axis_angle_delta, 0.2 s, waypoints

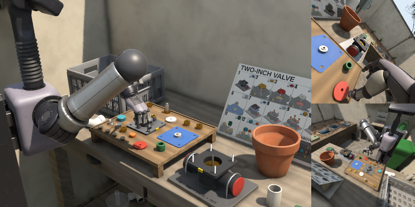R 369 -120 147, 0 -2 -100, 12 -99 2, 39, tips 13 3 105, 13 73 105, 5 36 62, -8 34 55. Base. Camera -179 -1133 768, 47 78 -42, 85 -53 -4

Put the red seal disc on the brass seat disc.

position: -0.7 1.6 -2.1; rotation: 0.03 0.01 -1.00 2.4; gripper: 3.7; thumb: 0.0 0.1 0.0; index: 0.0 0.0 0.0; middle: 0.0 0.0 0.0; ring: 0.0 0.0 -0.1
base: 0.0 0.0 0.0
